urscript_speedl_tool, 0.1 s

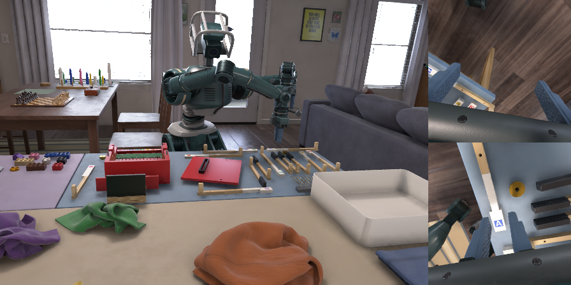R 329 442 1508, 0 100 0, 19 0 -98, 27. L 390 327 1717, 1 100 -1, 80 0 60, 110. Base. Camera 507, 1 30 95, 100 -4 0

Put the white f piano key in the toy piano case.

speedl(in_tool([-0.088, 0.006, -0.060, 0.00, 0.00, 0.00]), a=5) # right
rq_move(200) # right
speedl(in_tool([0.000, 0.000, 0.000, 0.00, 0.00, 0.00]), a=5) # left
rq_move(0) # left
set_base([0.000, 0.000, 0.00])
